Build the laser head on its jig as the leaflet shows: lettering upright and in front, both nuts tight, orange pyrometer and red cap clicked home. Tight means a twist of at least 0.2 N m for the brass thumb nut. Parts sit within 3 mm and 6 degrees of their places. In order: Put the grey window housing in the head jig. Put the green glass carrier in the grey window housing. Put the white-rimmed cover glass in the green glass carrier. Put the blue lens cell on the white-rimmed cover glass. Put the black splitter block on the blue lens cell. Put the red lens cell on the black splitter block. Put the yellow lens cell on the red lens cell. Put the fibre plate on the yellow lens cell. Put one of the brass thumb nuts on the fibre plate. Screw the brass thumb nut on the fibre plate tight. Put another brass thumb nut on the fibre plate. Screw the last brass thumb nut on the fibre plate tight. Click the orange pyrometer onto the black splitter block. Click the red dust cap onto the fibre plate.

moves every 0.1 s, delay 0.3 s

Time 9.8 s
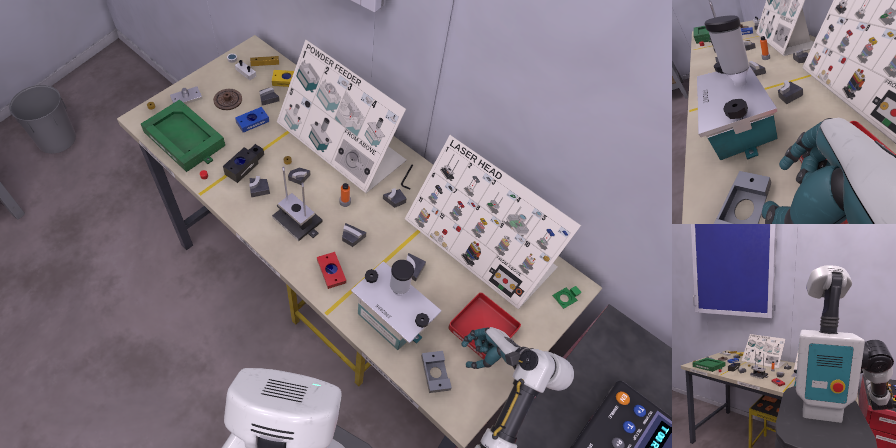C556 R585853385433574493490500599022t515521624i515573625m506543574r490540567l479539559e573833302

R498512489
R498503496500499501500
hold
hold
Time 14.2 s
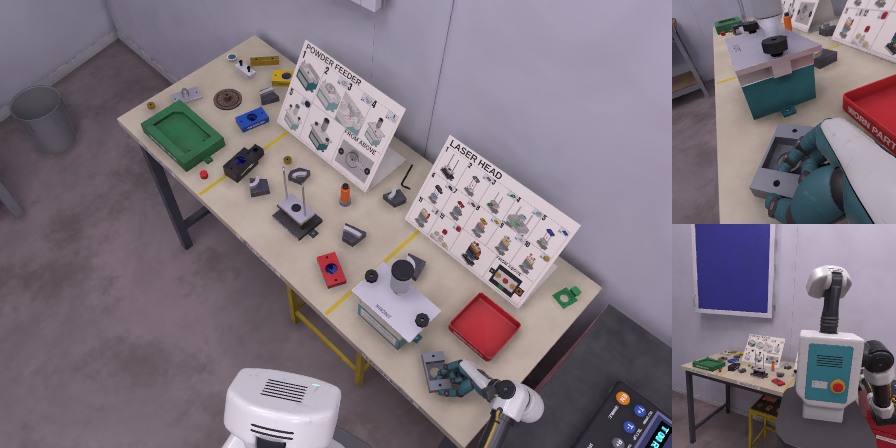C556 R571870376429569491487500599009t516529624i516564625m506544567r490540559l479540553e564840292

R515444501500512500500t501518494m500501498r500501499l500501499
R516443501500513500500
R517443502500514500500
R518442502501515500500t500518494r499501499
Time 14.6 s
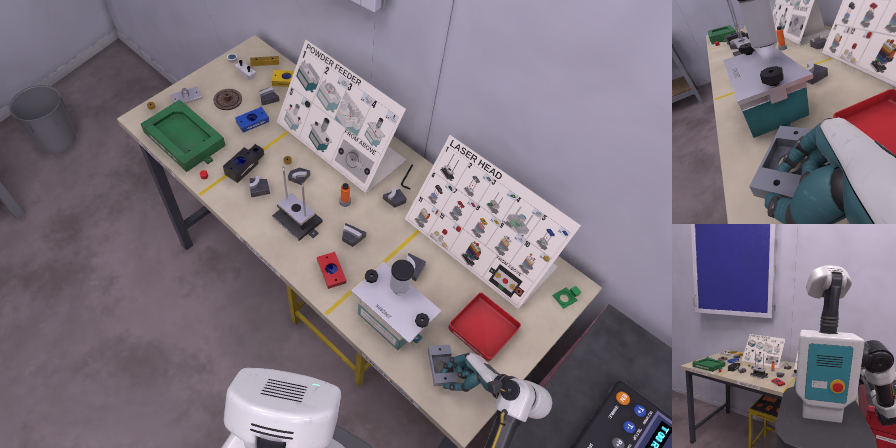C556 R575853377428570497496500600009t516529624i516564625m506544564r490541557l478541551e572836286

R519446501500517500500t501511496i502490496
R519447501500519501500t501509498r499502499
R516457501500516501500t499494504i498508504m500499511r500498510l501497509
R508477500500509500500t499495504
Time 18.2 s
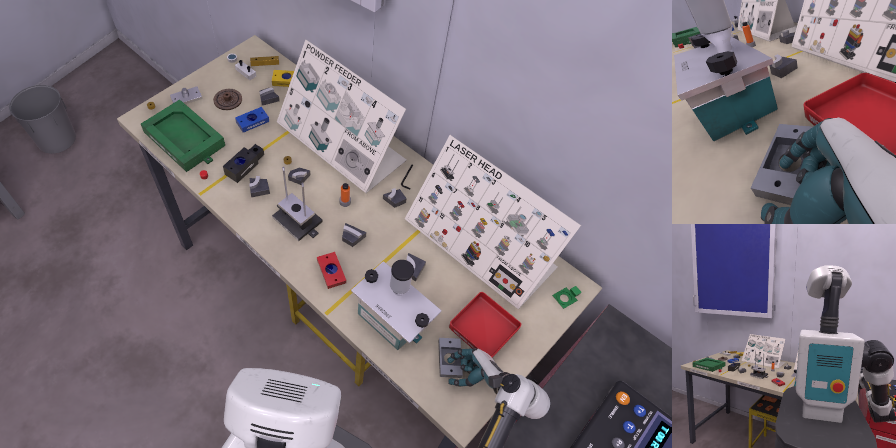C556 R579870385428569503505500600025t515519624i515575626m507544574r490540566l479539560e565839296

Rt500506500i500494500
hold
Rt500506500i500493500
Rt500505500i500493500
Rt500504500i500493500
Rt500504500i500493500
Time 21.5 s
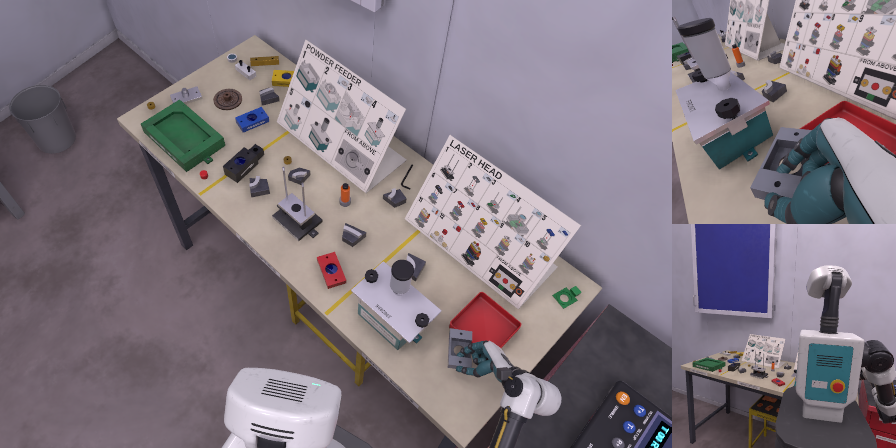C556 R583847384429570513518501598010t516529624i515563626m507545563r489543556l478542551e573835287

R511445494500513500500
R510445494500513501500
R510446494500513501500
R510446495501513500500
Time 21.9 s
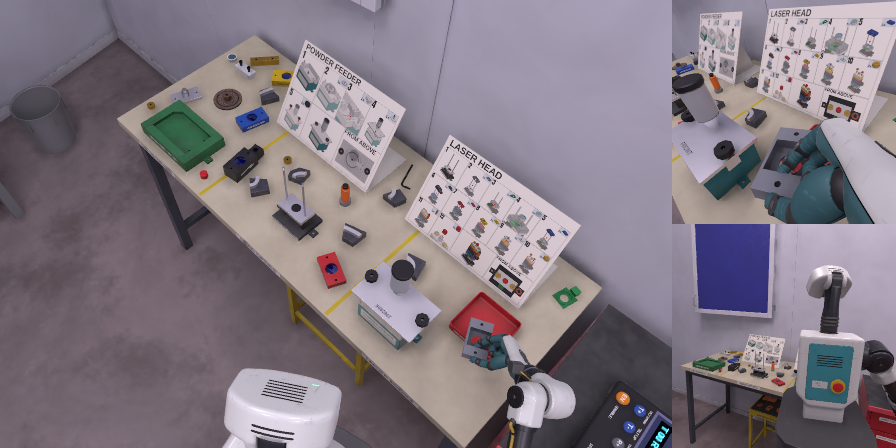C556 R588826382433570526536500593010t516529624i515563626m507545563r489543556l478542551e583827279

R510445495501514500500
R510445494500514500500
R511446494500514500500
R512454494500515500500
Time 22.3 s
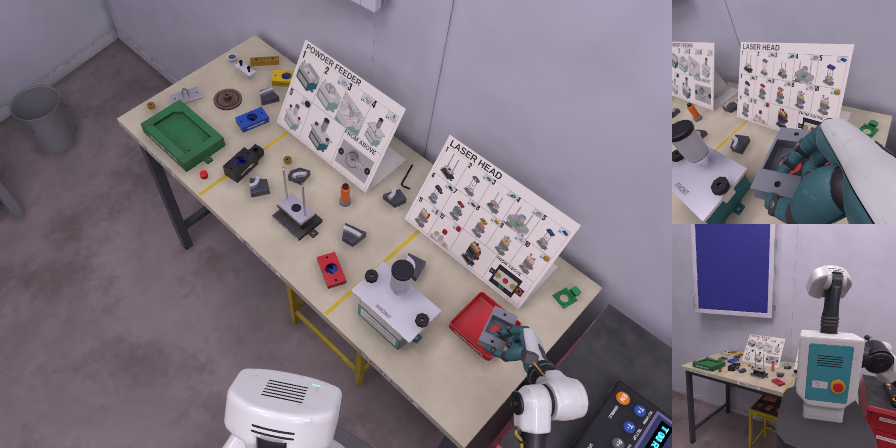C556 R593807380438569537551500586010t516529624i515563626m507545563r489543556l478542551e591818274

R513464494500516500500
R514479493500517500500
R514490493501518500500
R512497494501517500500
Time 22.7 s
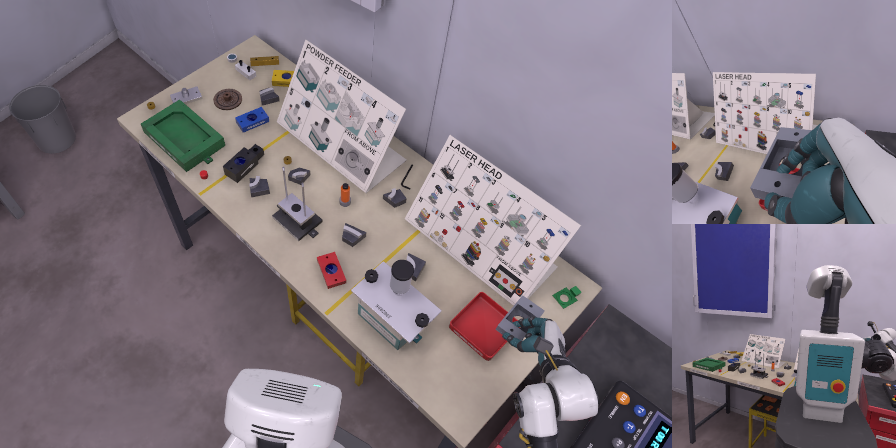C556 R599786377448570550570501572010t516529624i515563626m507545563r489543556l478542551e599803271

R511498495500516499500
R510498496500513499500
R507498498500511500500
R504499499
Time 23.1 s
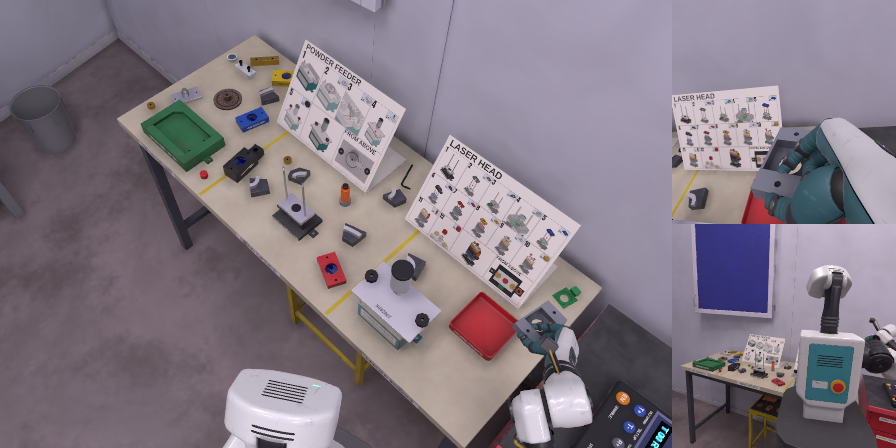C556 R606784375462569561585500553010t516529624i515563626m507545563r489543556l478542551e600800267

Rt500526490
R499498501500501499500
hold
hold
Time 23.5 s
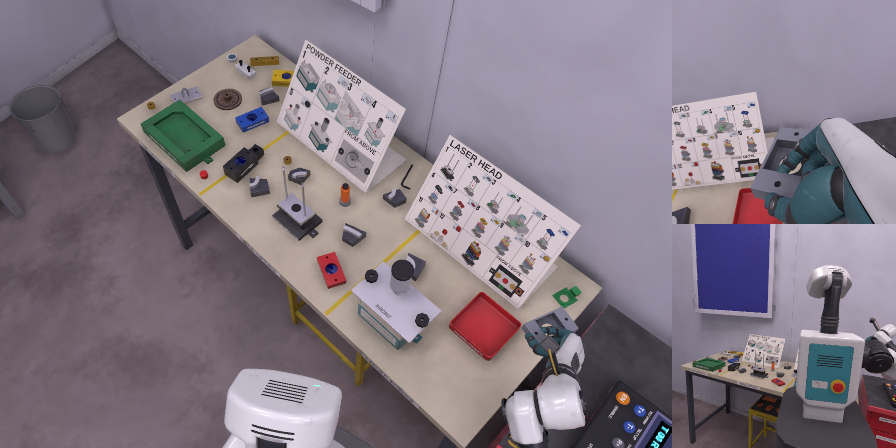C556 R608785374468569565590500544010t516529624i515563626m507545563r489543556l478542551e599801266

hold
hold
hold
R497498503
hold
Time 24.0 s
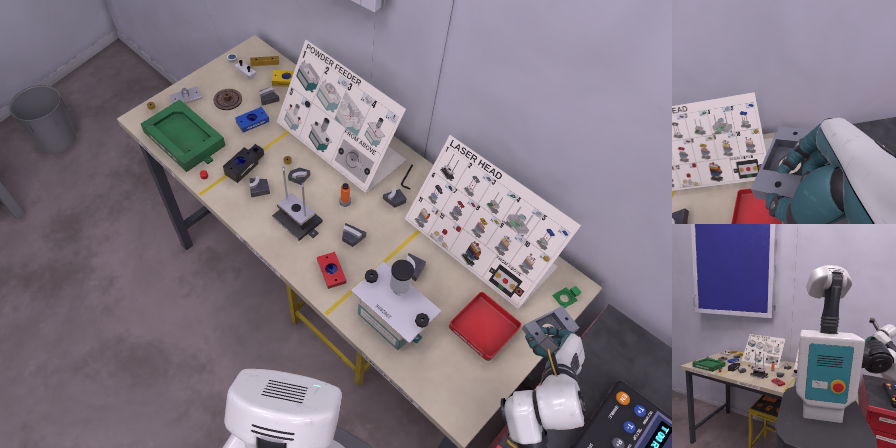C556 R608784374469569565590500544010t515529624i515563626m507545563r489543556l478542551e599802268

hold
hold
hold
B500501500
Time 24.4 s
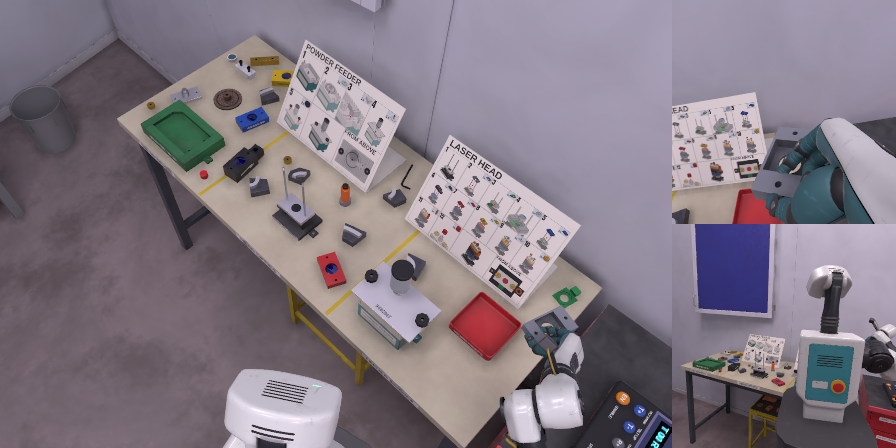C556 R608785374469569565590500544010t515529624i515563626m507545563r489543556l478542551e598804270

B500504500
B501509500
B502515500
B502521500
B503526500
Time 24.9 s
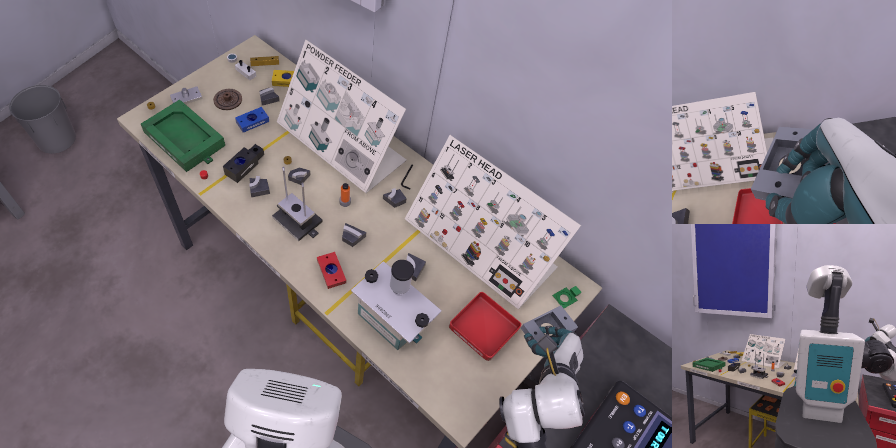C556 R607785374468569565590500544010t515529624i515563626m507545563r489543556l478542551e598804270

B503530500
R499498503 B504535500
B504540500
B505544500
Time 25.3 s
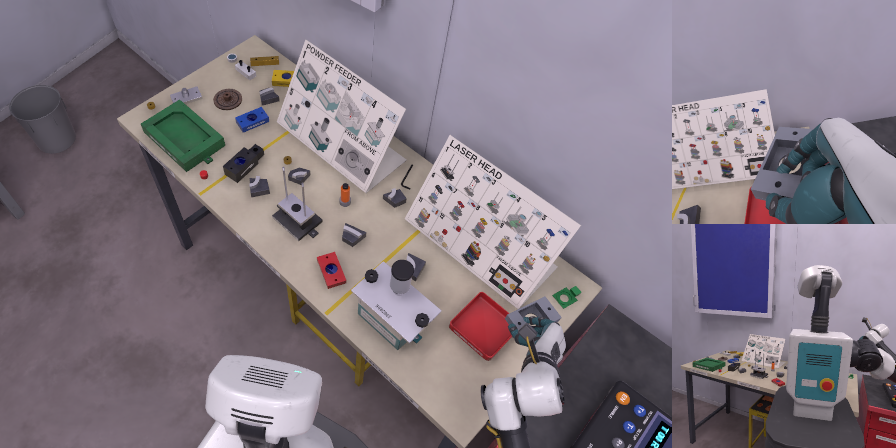C556 R599784380469569565590500544010t515529624i515563626m507545563r489543556l478542551e590805276

B505547500
B505551499
B506556499
B506559500
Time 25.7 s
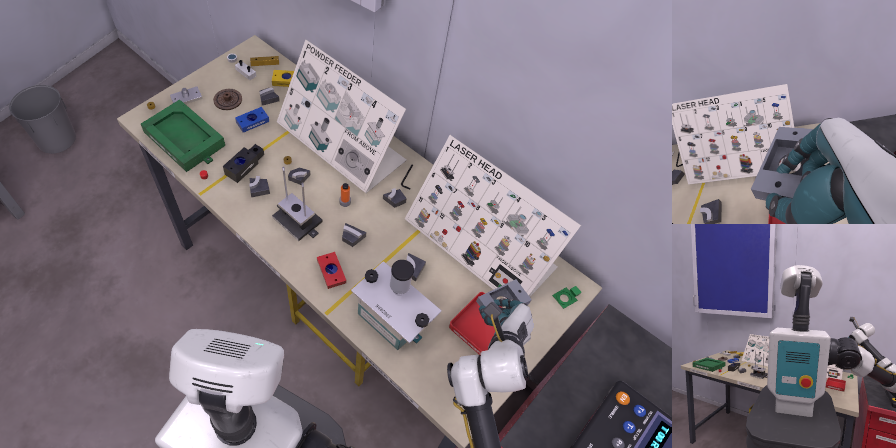C556 R582784393469569565590500544010t515529624i515563626m507545563r489543556l478542551e572805289

B506561500
B507564500
B508568500
B507569500
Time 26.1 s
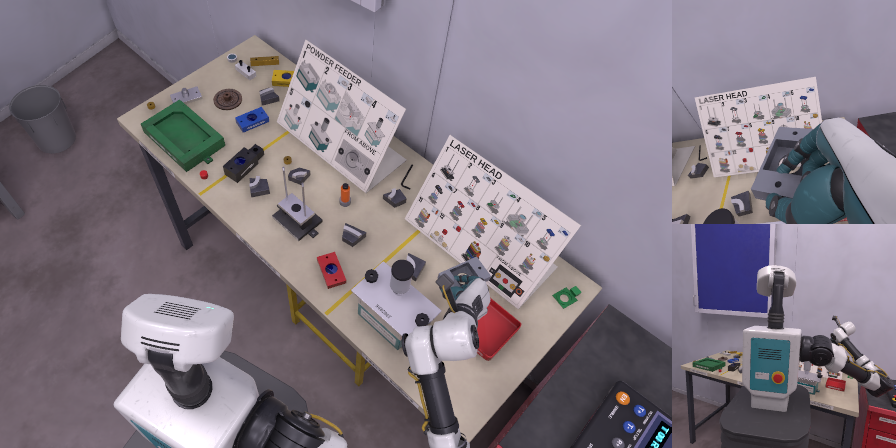C556 R561784408469569565590500544010t515529624i515563626m507545563r489543556l478542551e551805304

B507571500
B508572500
B508573499
B508573499
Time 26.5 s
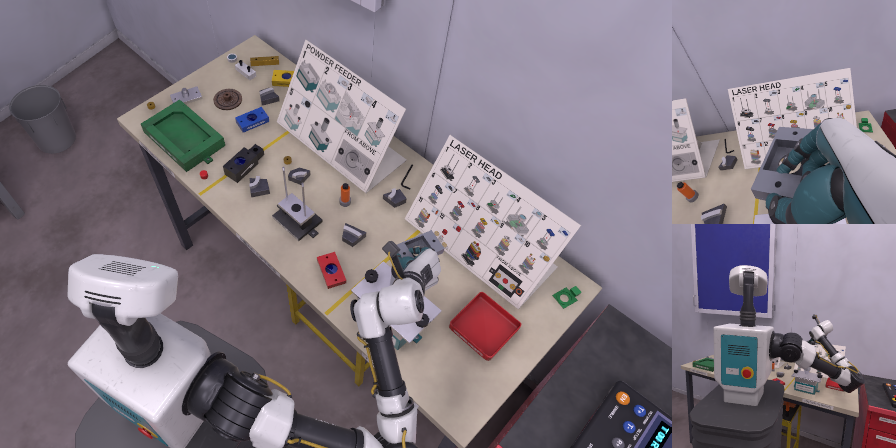C556 R536785426469569565590500543010t515529624i515563626m507545563r489543556l478542551e526805322

B508574500
B508573500
B507571500
B507570500
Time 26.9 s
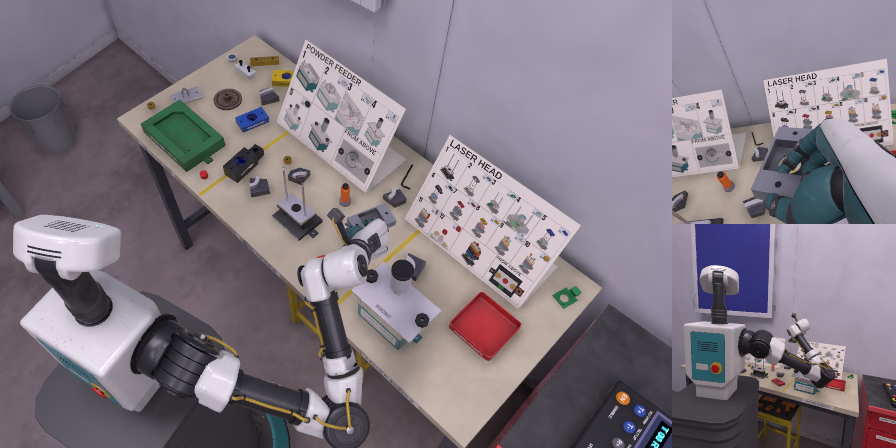C556 R510785445469569565590500543010t515529624i515563626m507545563r489543556l478542551e500805340

B507569500
B507568499
B507566499
B507563500
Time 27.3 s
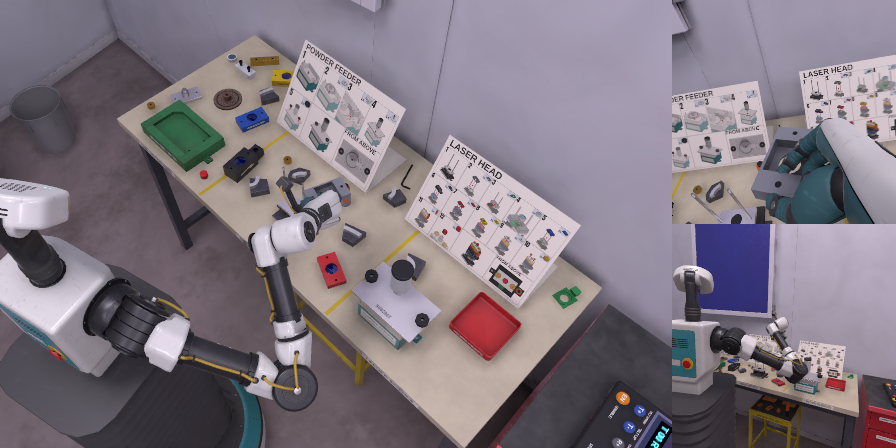C556 R485785463469569565590500543010t515529624i515563626m507545563r489543556l478542551e475805358

Rt503526490i506471487 B506561500
B506557500
B506553500
B505549500
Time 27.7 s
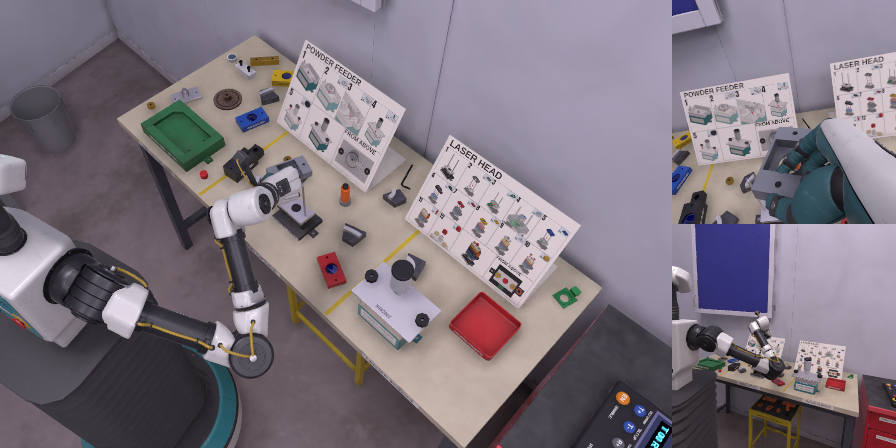C556 R462784480469569565590500543010t515529624i515563626m507545563r489543556l478542551e451805375

B505545500
B505541500
B504536499
B503532499
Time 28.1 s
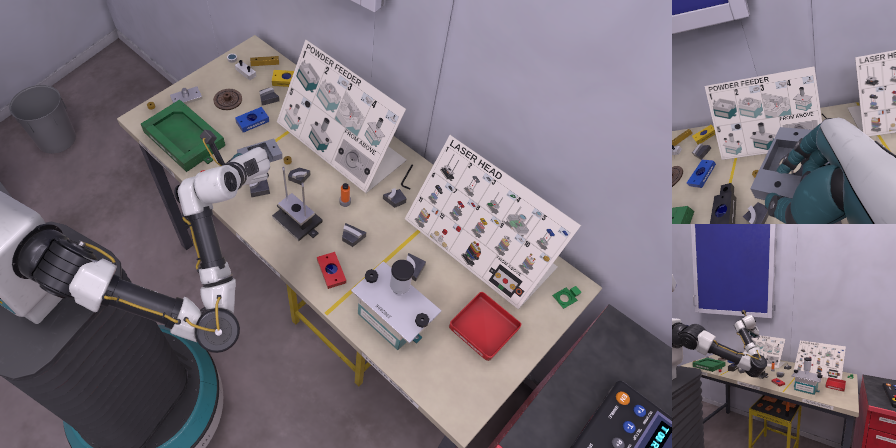C556 R446785491469569565590500543010t515529624i515563626m507545563r489543556l478542551e437804385

B502527500
B502522500
B502517500
B501512500
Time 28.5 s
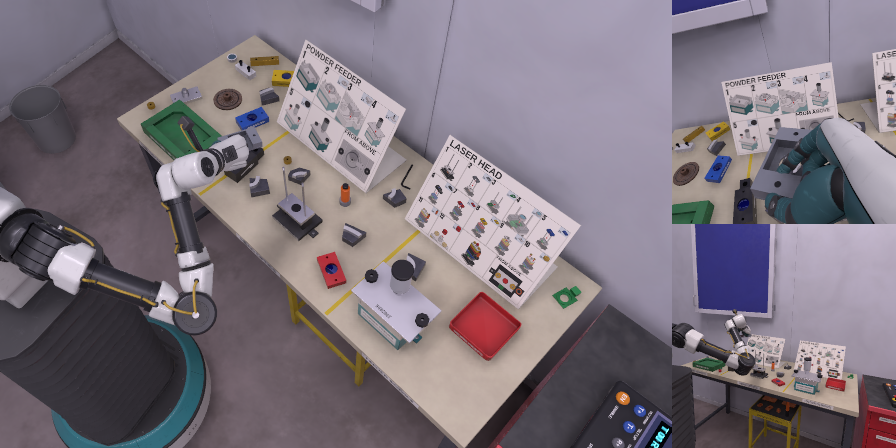C556 R432784501469569565590500543010t515529624i515563626m507545563r489543556l478542551e422804396

B501506500
hold
hold
hold
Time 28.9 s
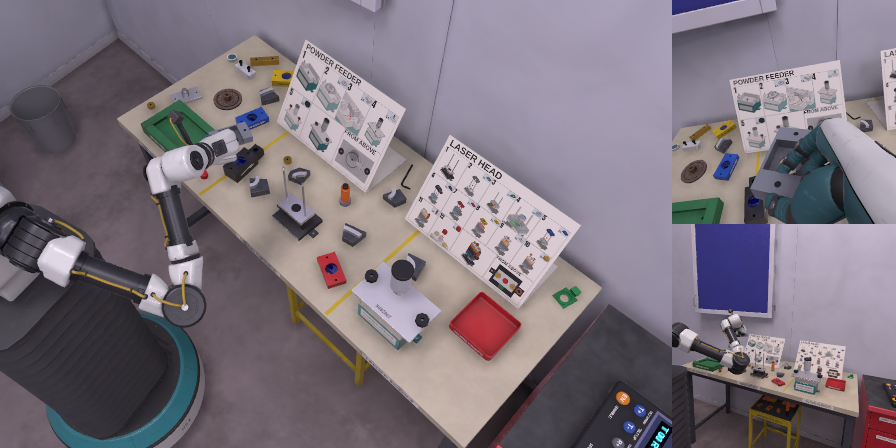C556 R427784504469569565590500543010t515529624i515563626m507545563r489543556l478542551e417804399

hold
hold
hold
hold
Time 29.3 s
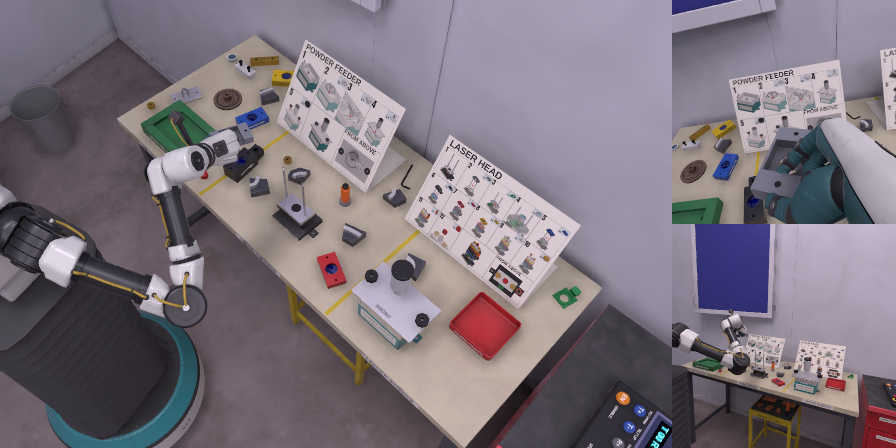C556 R428785504469569565590500543010t515529624i515563626m507545563r489543556l478542551e417805400

hold
hold
R503498499500506500500
R508498497500511500500t501526490
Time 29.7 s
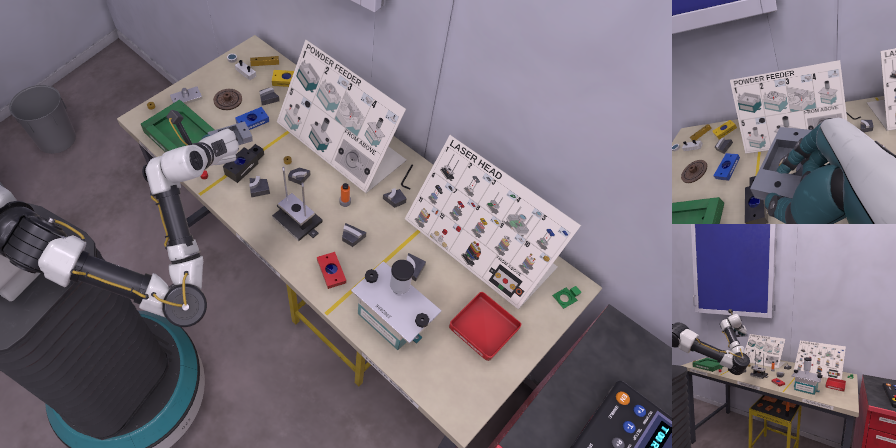C556 R428784504469569565590500543010t515529624i515563626m507545563r489543556l478542551e417805400

R510497496500516500500
R510497496500518499500
R509498496500520499500
R509499496500520500500
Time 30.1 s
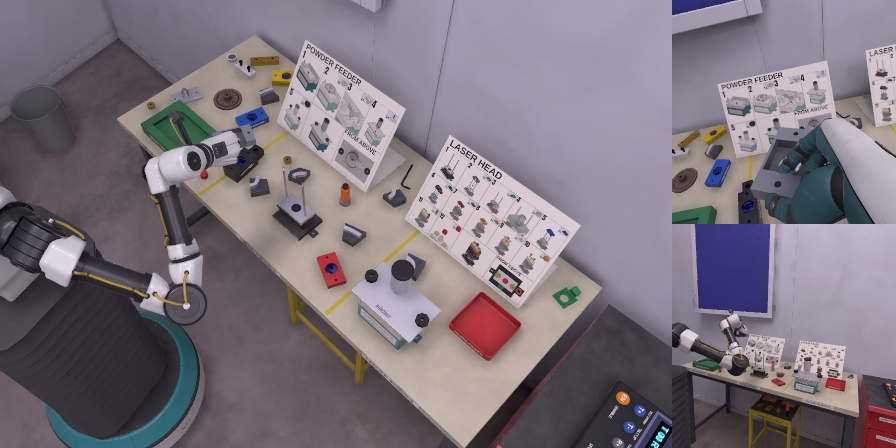C556 R431784503477569569595500531010t515529624i515563626m507545563r489543556l478542551e415810405

R511499495500520500500
R513500494499520500500
R514506493499520500500
R514512493499520499500
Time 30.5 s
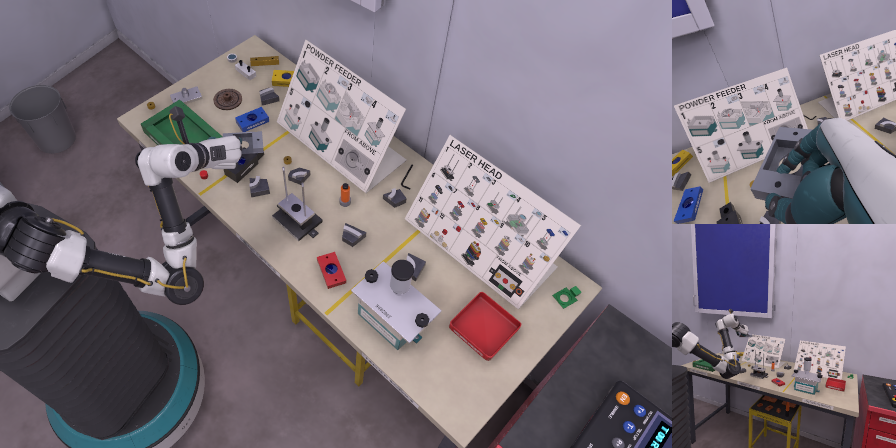C556 R437784501496569573600500505010t515529624i515563626m507545563r489543556l478542551e405823428

R514519493499520499500
R514522493500520499500
R515523493500520499500
R515523493500520499500
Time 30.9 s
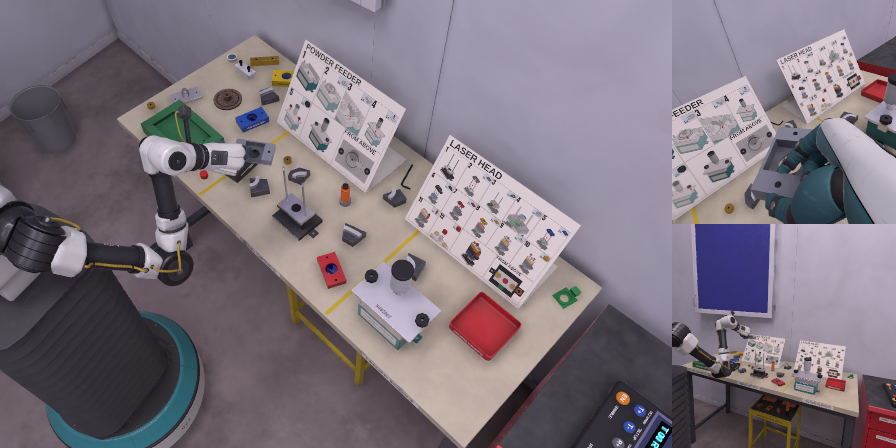C556 R444789498516569570597501477010t515529624i515563626m507545563r489543556l478542551e394829440

R515523494500520500500
R514522494500520500500
R513520494499518499500
R511518495499516499500
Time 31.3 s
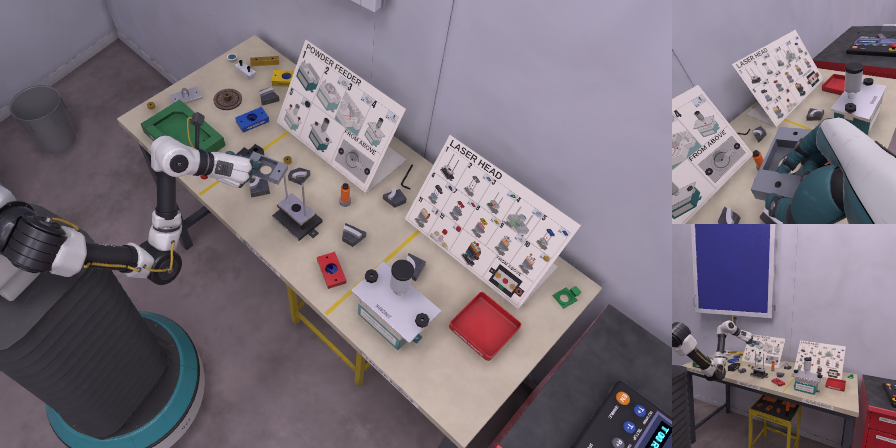C556 R451799496534569564588501452010t515529624i515563626m507545563r489543556l478542551e386834443

R509514496500513499500
R507510497500511500500
R504505498
R501500499500503499500
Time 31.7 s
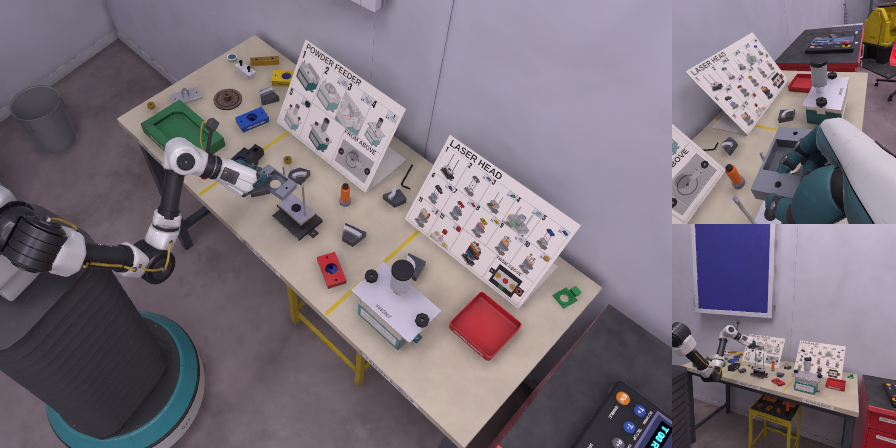C556 R457807493547570555576500435010t515529624i515563626m507545563r489543556l478542551e382835444

hold
hold
hold
hold
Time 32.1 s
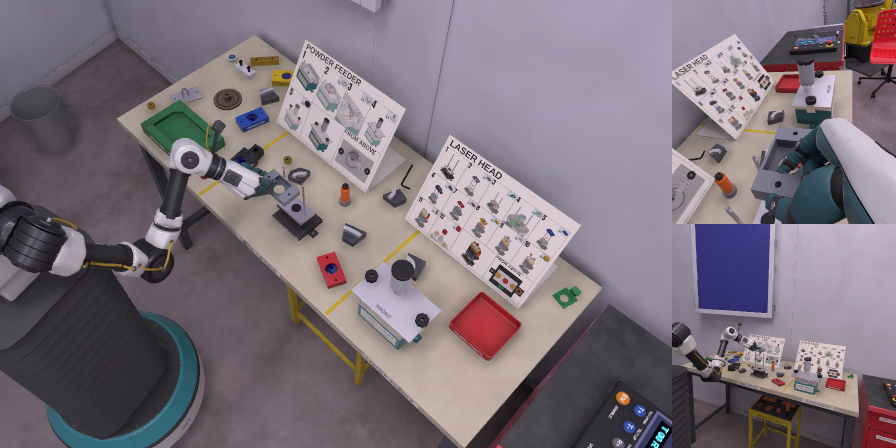C556 R459809493551569551570500429010t515529624i515563626m507545563r489543556l478542551e381835445

R498498499
R498498498
hold
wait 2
R504498510499500500500
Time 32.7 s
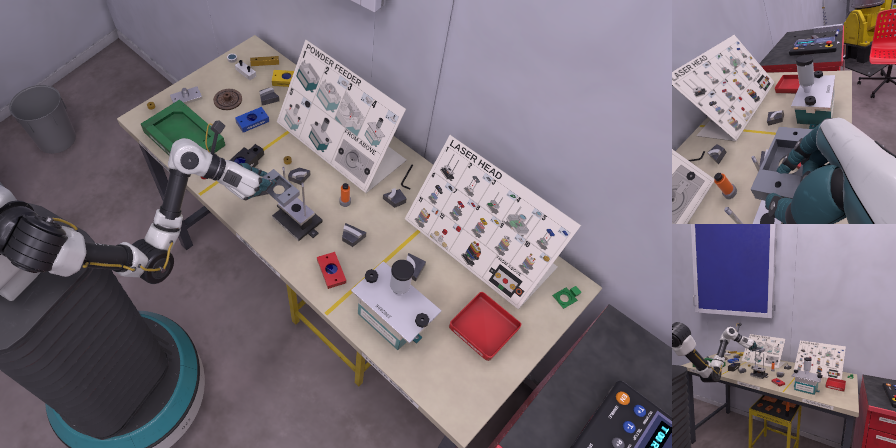C556 R459810492551569551570500429010t515529624i515563626m507545563r489543556l478542551e381836444

R509500522
R512500529499501501500
R512501529499501501500
R511500525
R509501520499500500500
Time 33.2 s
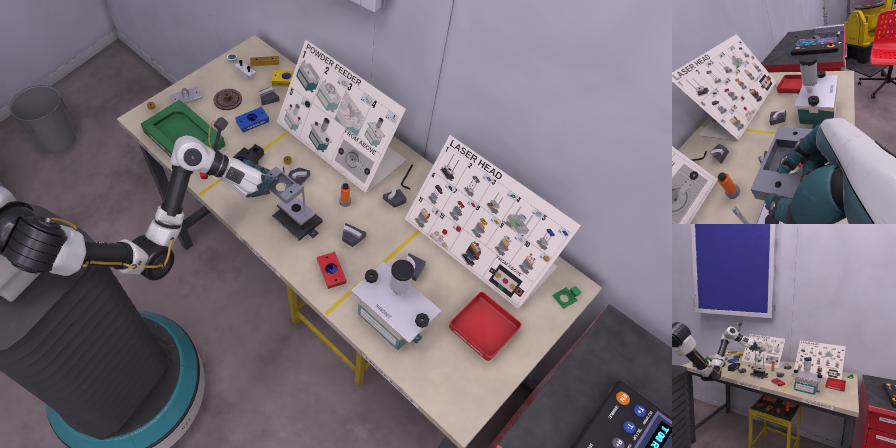C556 R461810496551570550570499429010t515529624i515563626m507545563r489543556l478542551e381834448

R506503513499500500500
R502506507
R500504503
hold
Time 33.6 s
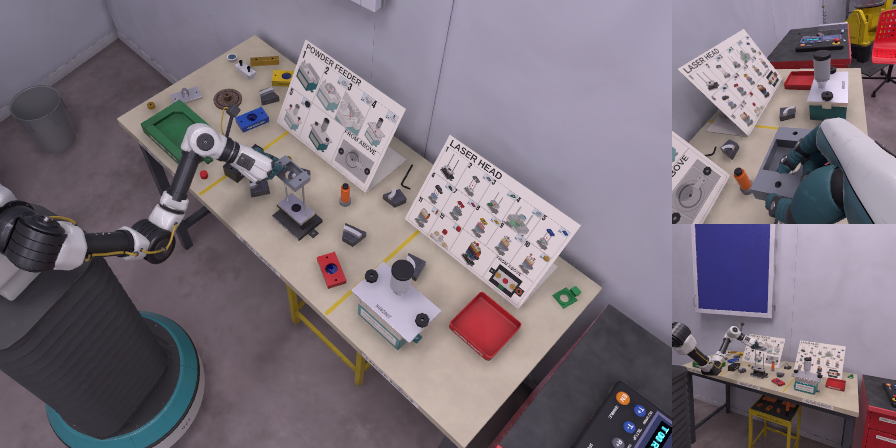C556 R466811507551571549570499428010t515529624i515563626m507545563r489543556l478542551e382829456

hold
hold
hold
R498498499
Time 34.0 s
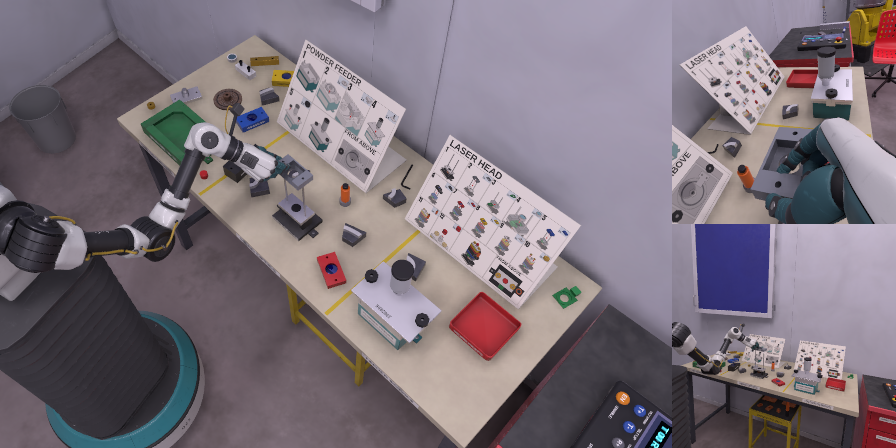C556 R467814509550572548570499428010t515529624i515563626m507545563r489543556l478542551e382828457

R498500499
R498502499
R498504500
R499504500
R500504500
R500503499
R499503499
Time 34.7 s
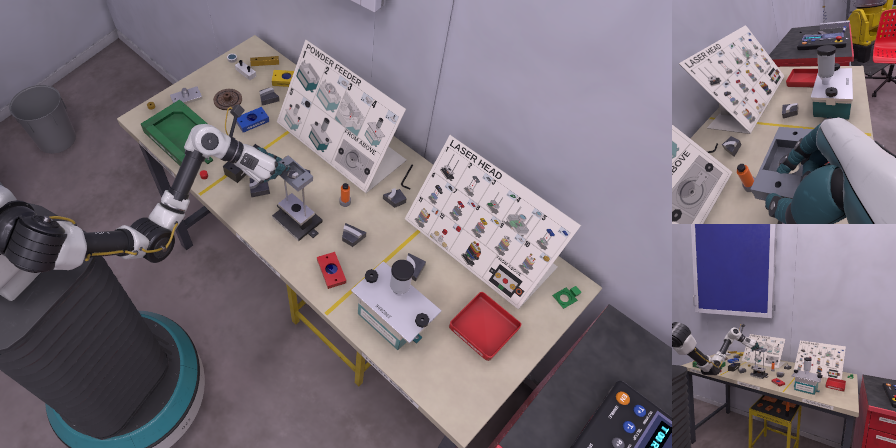C556 R467815509550571548570499428010t515529624i515563626m507545563r489543556l478542551e381829456

R499504499500500498500
R498504499500500497500
R496505500500500495500
hold
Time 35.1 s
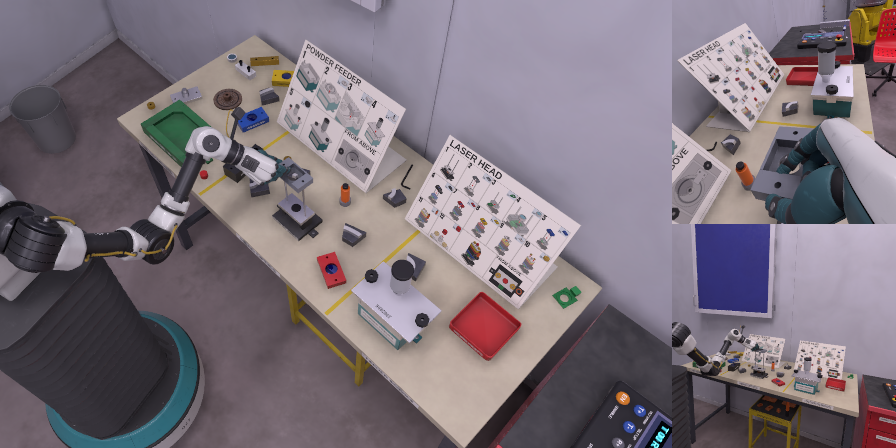C556 R467818509551571548570499428010t515528624i515562626m507545563r489543556l478542551e381830455

R497500500
hold
hold
R498510499
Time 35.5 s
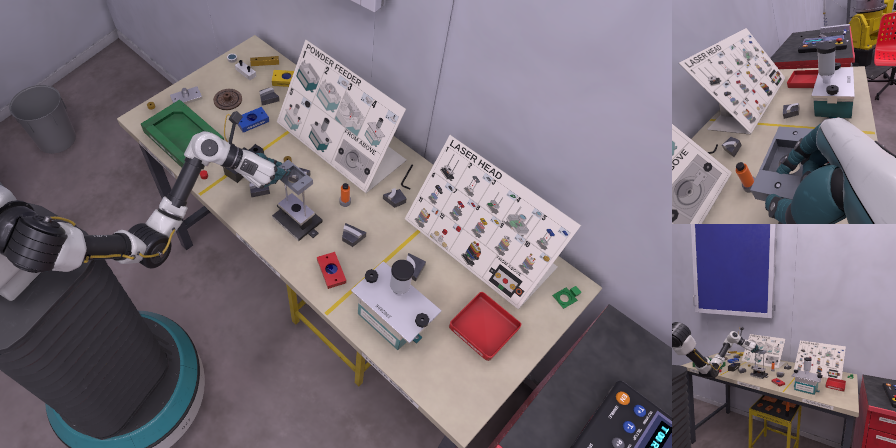C556 R467820509554569548570496428010t515528624i515562626m507545563r489543556l478542551e379832454

R499524499
R499537499
R499540500
R498542500
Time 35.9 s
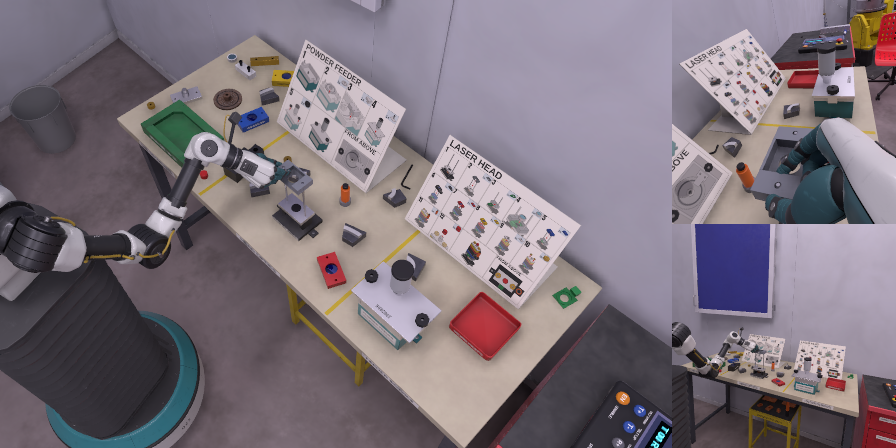C556 R467821509554569549570496428010t515528624i515562626m507545563r489543556l478542551e378833453

R498541499
R498537499
R498531499
R498523500
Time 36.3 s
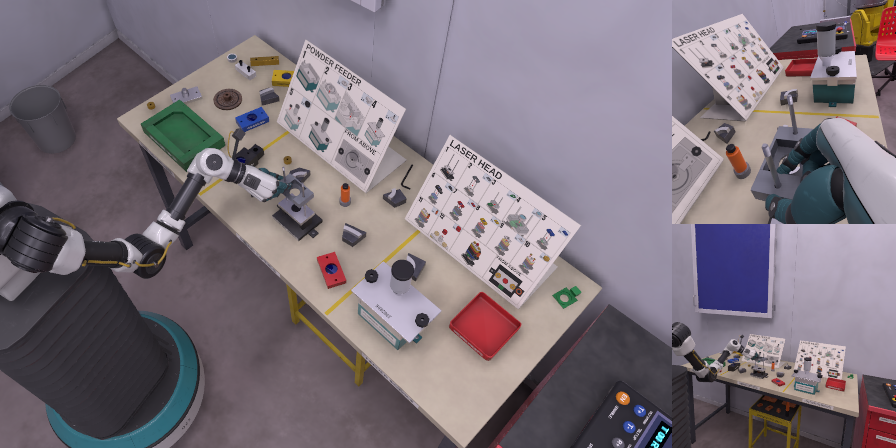C556 R467840509554569548570496428010t515528624i515562626m507545563r489543556l478542551e374838447

R498517500
R498507500
hold
hold
